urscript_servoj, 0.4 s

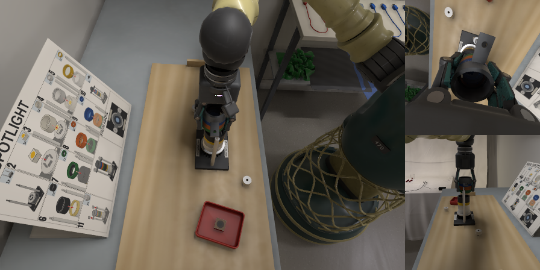R joints 132 43 64 101 -60 -89 -14, 710 -202 178, 0 1 -100, 90 -43 0, 55. Torso joints 413. Camera 895 86 655, -25 -46 -85, -91 41 5
servoj([2.3011, 0.7551, 1.1158, 1.7622, -1.0511, -1.5508, -0.2427])
rq_move(130)
set_torso([0.413])

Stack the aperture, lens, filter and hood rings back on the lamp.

servoj([2.3069, 0.7586, 1.1121, 1.7854, -1.0508, -1.5434, -0.2295])
rq_move(160)
